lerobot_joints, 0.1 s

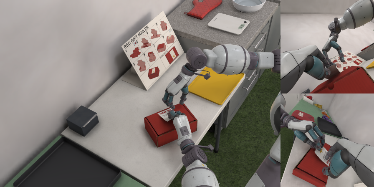R joints 44 33 -41 106 55 -70 -14, 622 -55 140, -1 0 -100, 51 86 0, 30, tips 21 33 153, 30 83 154, 6 83 155. L joints 25 43 -57 107 -103 -29 138, 588 27 129, 73 -50 -47, -39 25 -89, 0, tips 21 -51 152, 30 -67 153, 6 -66 155. Torso joints 540. Base. Camera 22 941 1338, 46 -56 -69, -81 -58 -8
{"right_j1.pos": 43.6, "right_j2.pos": 33.4, "right_j3.pos": -41.4, "right_j4.pos": 106.3, "right_j5.pos": 55.0, "right_j6.pos": -69.6, "right_j7.pos": -14.4, "right_grip.pos": 26, "right_thumb_x.pos": 21.4, "right_thumb_y.pos": 32.6, "right_thumb_z.pos": 153.2, "right_index_x.pos": 29.8, "right_index_y.pos": 83.5, "right_index_z.pos": 154.4, "right_middle_x.pos": 5.9, "right_middle_y.pos": 83.5, "right_middle_z.pos": 154.6, "left_j1.pos": 25.4, "left_j2.pos": 42.7, "left_j3.pos": -56.8, "left_j4.pos": 107.1, "left_j5.pos": -103.3, "left_j6.pos": -29.1, "left_j7.pos": 137.6, "left_grip.pos": 0, "left_thumb_x.pos": 21.3, "left_thumb_y.pos": -50.8, "left_thumb_z.pos": 152.1, "left_index_x.pos": 29.7, "left_index_y.pos": -66.6, "left_index_z.pos": 153.3, "left_middle_x.pos": 5.7, "left_middle_y.pos": -66.2, "left_middle_z.pos": 154.6, "t1.pos": 539.9, "forward.pos": 0.0, "left.pos": 0.0, "turn_left.pos": 0.0}

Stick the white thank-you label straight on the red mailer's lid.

{"right_j1.pos": 45.5, "right_j2.pos": 29.5, "right_j3.pos": -43.1, "right_j4.pos": 102.3, "right_j5.pos": 53.3, "right_j6.pos": -68.8, "right_j7.pos": -15.0, "right_grip.pos": 26, "right_thumb_x.pos": 21.7, "right_thumb_y.pos": 32.9, "right_thumb_z.pos": 153.9, "right_index_x.pos": 29.8, "right_index_y.pos": 83.9, "right_index_z.pos": 154.6, "right_middle_x.pos": 5.9, "right_middle_y.pos": 83.6, "right_middle_z.pos": 154.7, "left_j1.pos": 25.5, "left_j2.pos": 42.8, "left_j3.pos": -58.0, "left_j4.pos": 105.9, "left_j5.pos": -105.1, "left_j6.pos": -30.3, "left_j7.pos": 139.4, "left_grip.pos": 0, "left_thumb_x.pos": 22.4, "left_thumb_y.pos": -63.4, "left_thumb_z.pos": 147.2, "left_index_x.pos": 29.2, "left_index_y.pos": -57.0, "left_index_z.pos": 149.4, "left_middle_x.pos": 5.9, "left_middle_y.pos": -59.6, "left_middle_z.pos": 151.4, "t1.pos": 539.9, "forward.pos": -0.1, "left.pos": -0.1, "turn_left.pos": 0.0}
